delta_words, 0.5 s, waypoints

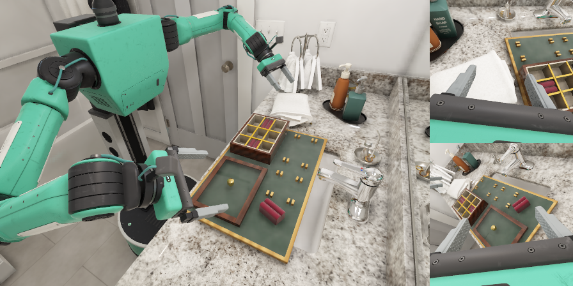R -34 351 313, 73 49 47, 31 37 -88, 110. L 256 431 890, 51 62 -60, -76 0 -65, 82. Base. Camera 599, -4 63 77, 100 7 0

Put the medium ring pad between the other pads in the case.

R right 146 down 100 away 56 tipnear 22 ccw 19 tipright 3 L away 1 tipaway 0 B500500500
